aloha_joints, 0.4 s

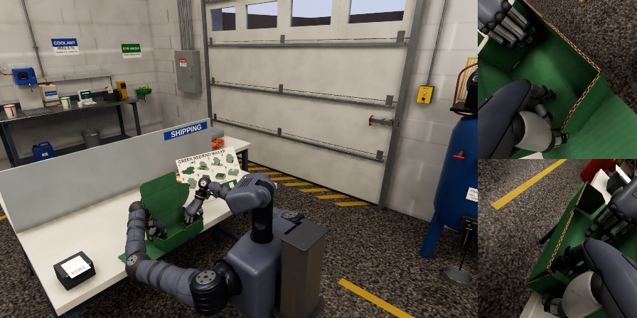R joints 70 23 -47 63 86 -95 -60, 613 -132 829, 1 -7 -100, -6 100 -7, 35, tips 17 24 123, 20 73 125, 4 74 125, -12 73 122, -28 73 109. L joints 79 16 -62 53 85 -86 -61, 655 94 826, 10 21 -97, 3 98 21, 26, tips 14 -35 125, 19 -106 124, 5 -45 104, -13 -107 121, -29 -105 102. Torso joints 527. Base. Camera -471 621 1739, 65 -65 -38, -71 -70 -2
[1.378, 0.278, -1.075, 0.927, 1.482, -1.509, -1.060, 0.27, 0.014, -0.035, 0.125, 0.019, -0.106, 0.124, 0.005, -0.045, 0.104, -0.013, -0.107, 0.121, -0.029, -0.105, 0.102, 1.220, 0.404, -0.825, 1.103, 1.509, -1.651, -1.048, 0.36, 0.017, 0.024, 0.123, 0.020, 0.073, 0.125, 0.004, 0.074, 0.125, -0.012, 0.073, 0.122, -0.028, 0.073, 0.109, 0.527, 0.000, 0.000, 0.000]

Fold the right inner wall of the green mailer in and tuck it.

[1.373, 0.262, -1.099, 0.902, 1.460, -1.508, -1.068, 0.10, 0.016, -0.064, 0.114, 0.021, -0.106, 0.125, 0.006, -0.039, 0.101, -0.013, -0.107, 0.122, -0.029, -0.106, 0.101, 1.211, 0.405, -0.803, 1.078, 1.534, -1.645, -1.074, 0.13, 0.016, 0.035, 0.122, 0.020, 0.066, 0.124, 0.004, 0.069, 0.124, -0.012, 0.072, 0.121, -0.028, 0.069, 0.109, 0.527, 0.000, 0.000, 0.000]
